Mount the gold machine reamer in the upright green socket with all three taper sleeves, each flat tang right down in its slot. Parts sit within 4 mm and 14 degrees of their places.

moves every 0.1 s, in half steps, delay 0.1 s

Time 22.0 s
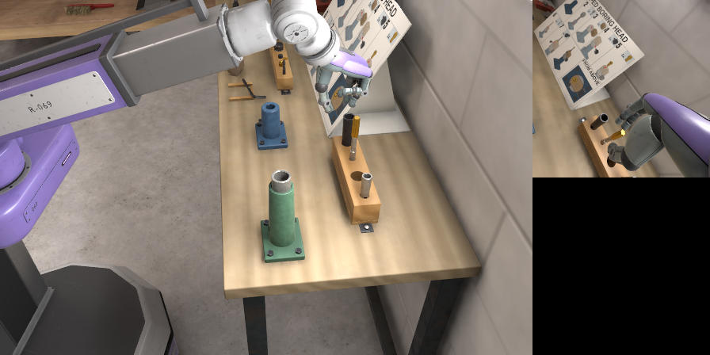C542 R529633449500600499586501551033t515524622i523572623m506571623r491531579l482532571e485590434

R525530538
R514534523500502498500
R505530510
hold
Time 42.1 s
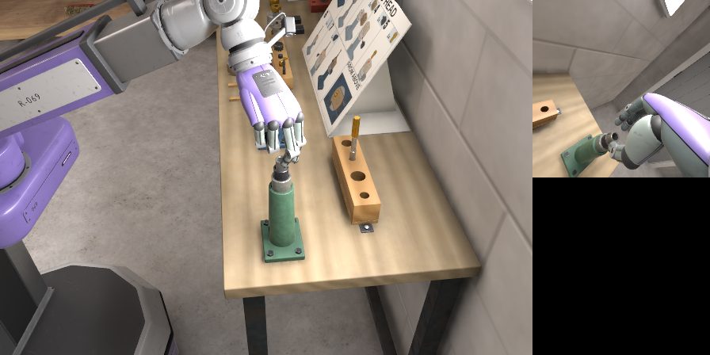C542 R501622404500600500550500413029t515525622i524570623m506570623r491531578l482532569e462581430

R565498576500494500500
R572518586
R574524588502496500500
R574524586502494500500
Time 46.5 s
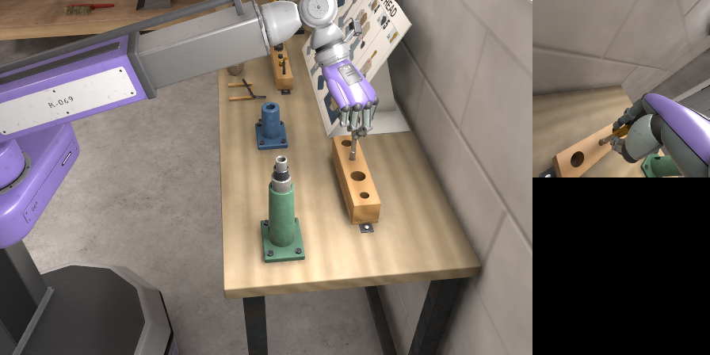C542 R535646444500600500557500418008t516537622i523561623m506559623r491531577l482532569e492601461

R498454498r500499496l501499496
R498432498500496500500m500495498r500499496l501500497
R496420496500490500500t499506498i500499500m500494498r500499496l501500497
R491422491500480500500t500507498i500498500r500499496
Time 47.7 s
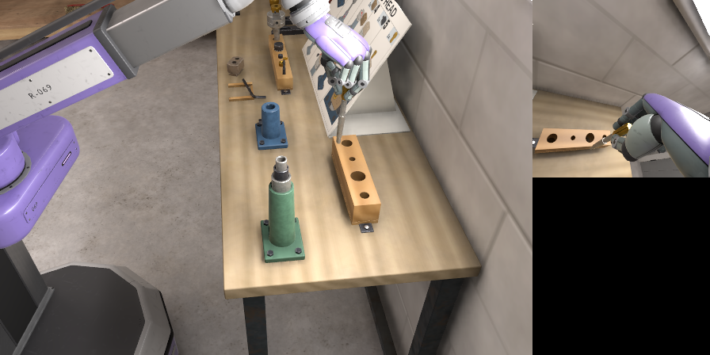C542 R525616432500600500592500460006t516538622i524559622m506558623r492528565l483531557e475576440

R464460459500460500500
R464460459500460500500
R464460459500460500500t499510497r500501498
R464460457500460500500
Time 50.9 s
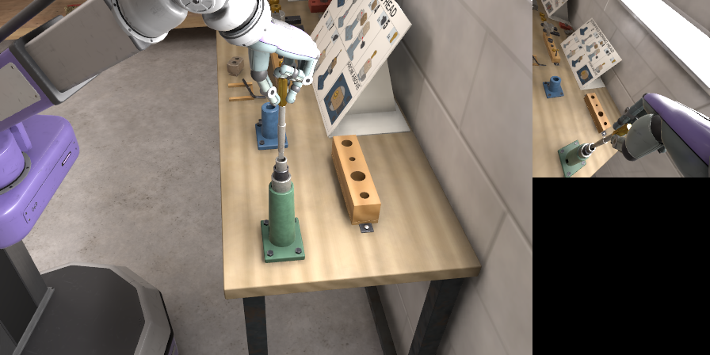C542 R499599402500600500582500557006t516538622i524559622m506558623r492529564l483531557e458562391

R498506498
R498508500
R498508500
R498508500
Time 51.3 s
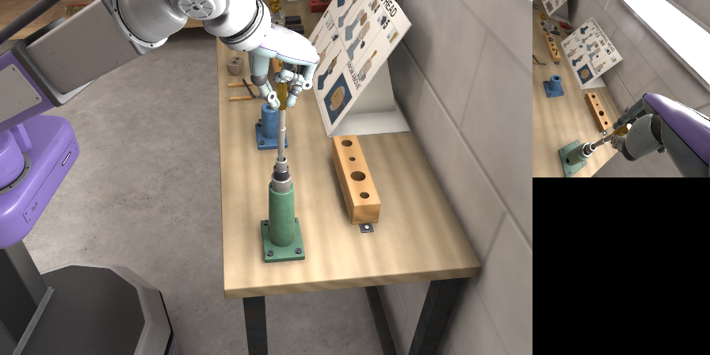C542 R499601402500600500582500557006t516538622i524559622m506558623r492529564l483531557e458564391

R498508498
R498510500
R500508500
R500506500
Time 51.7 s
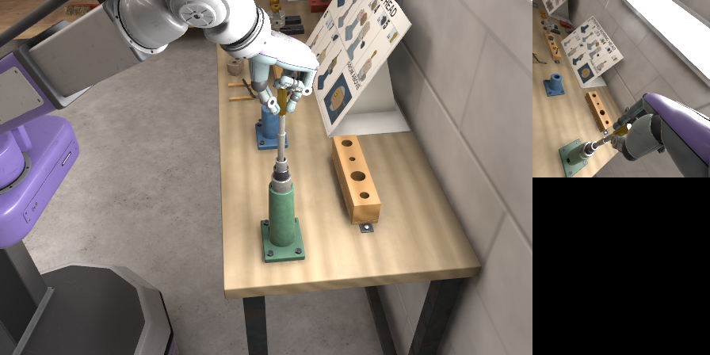C542 R499603402500600500582500557006t516538622i524559622m506558623r492529564l483531557e458566391

hold
hold
hold
R496514498500498500500
R496528498
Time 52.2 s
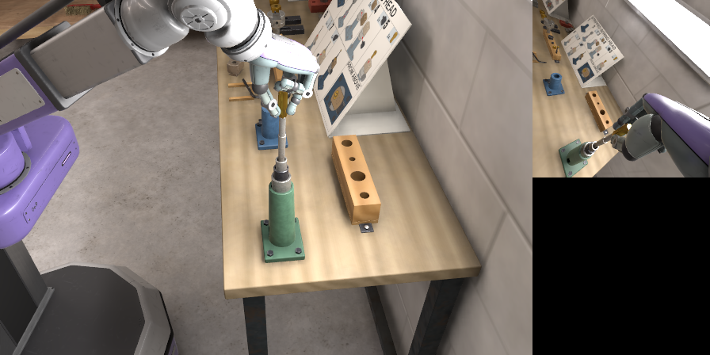C542 R499604402500600500582500558006t516538622i524559622m506558623r492529564l483531557e458567391

R496536498500496500500
R496532500
R498524500
R498520500
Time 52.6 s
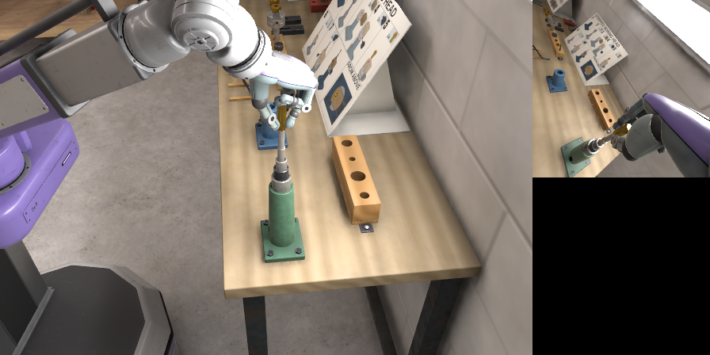C542 R499611402500600500581500559006t516538622i524559622m506558623r492529564l483531557e458573391

R498518500
R498516500
R498508500
R498502498
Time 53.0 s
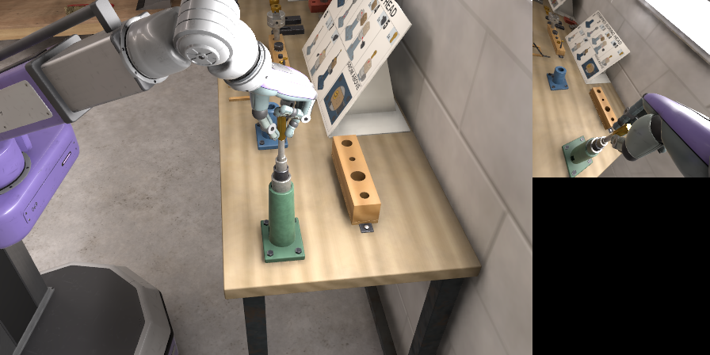C542 R499615402500600500581500559005t516538622i524559622m506558623r492529564l483531557e458576391

hold
hold
hold
R498498500
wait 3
Rt499506498i500499500m500494498
R500500498t500501500i500499500m500499500r500500499
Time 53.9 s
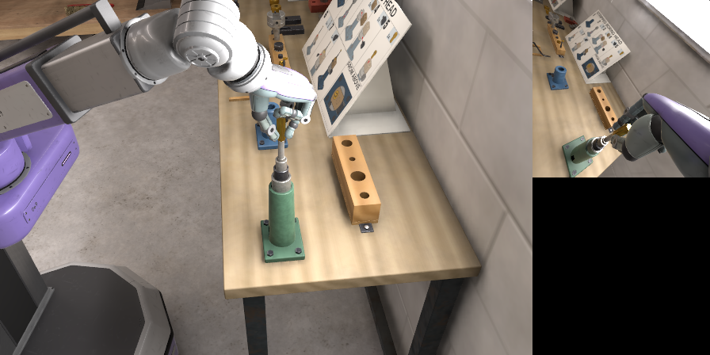C542 R499615402500600500581500559006t516538622i524559622m506558623r492529564l483531557e458575391

Rt500499500i500501500m500501500r500500501
Rr499500500
R498500500t500499500i500502500m500501500r500500499
Rm500501500r500500499
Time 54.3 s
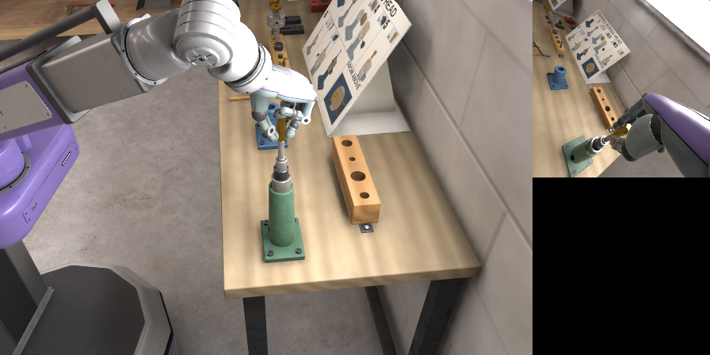C542 R499615402500600500581500559009t516536622i524560622m506559623r492529565l483531557e458576391

Rt500496499i500504500m500505499
Rt499493499i500507500m500508499r499500503l500500506
Ri500508501m500506500r499499506l499500505
Rt499496500r499501508l499501509
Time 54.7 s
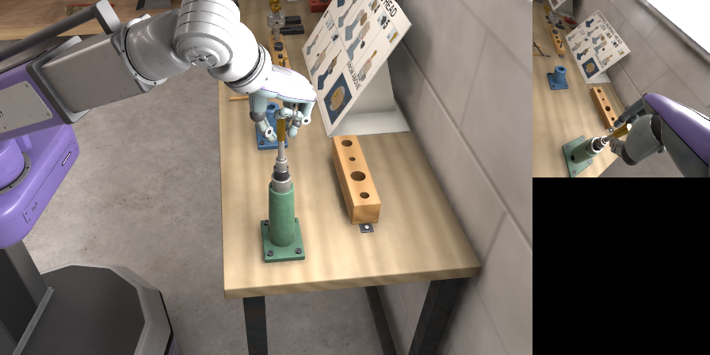C542 R499615402500600500581500559021t516530622i524567622m506566623r492529569l483531561e458576391

R498490500500502500500t499497500i500504500m500502500r500502506l500501505
R498472500500508500500t500495500i500506500m500505500r500502505l500501504
R498450498500514500500t500492500i500509500m500508500r500501503l500501502
R494432497500520500500t500489500i500511500m500510500r499501503l500501505
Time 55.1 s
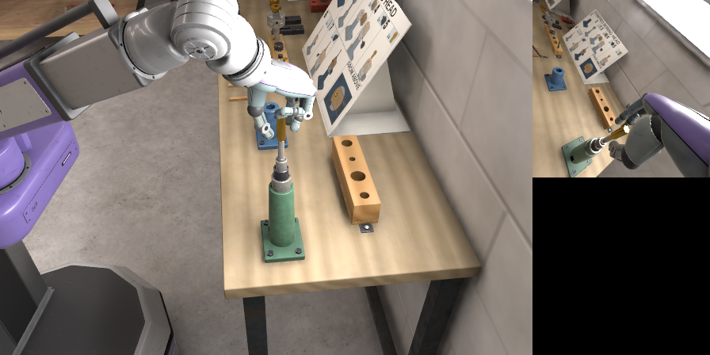C542 R499610402500600500583500555033t515525622i524574623m506571623r492530576l482532566e457571392

R485426489500520500500t500488500i500511500m500511500
R468430477500514500500t500488500i500511500m500511500l500500502
R457440468i500507500l500500501
R459456470i500502500l500500501
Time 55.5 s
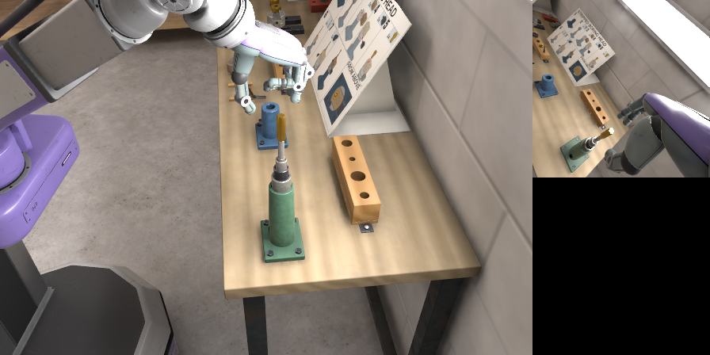C542 R493596398500600500589500546060t515511622i524588623m506584623r491531578l482532570e451560391

R470472479i500498500
hold
R496496496i500498500
hold
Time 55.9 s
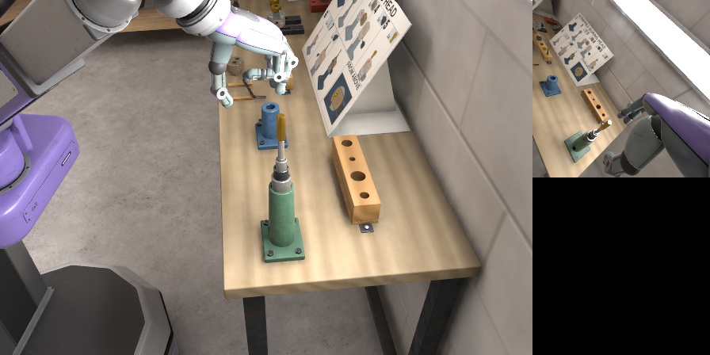C542 R490593395500600500588500547060t515510622i524586623m506585623r491531578l482532570e448557388

hold
hold
hold
hold
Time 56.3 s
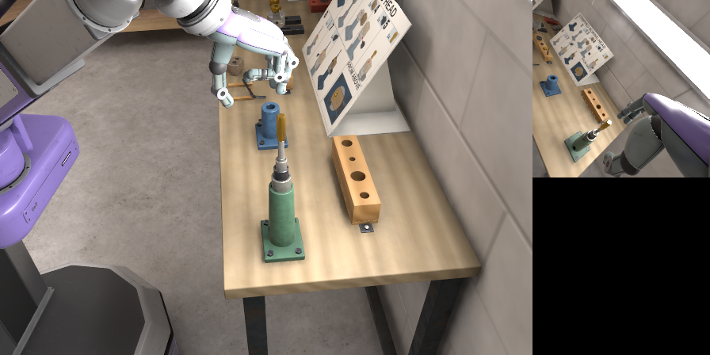C542 R490593395500600500588500547060t515510622i524585623m506585623r491531578l482532570e448557388

hold
hold
hold
hold
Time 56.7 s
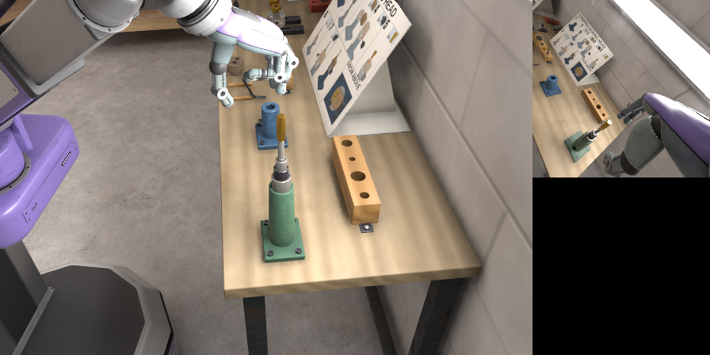C542 R490593395500600500588500547060t515510622i524585623m506585623r491531578l482532570e448557388

done
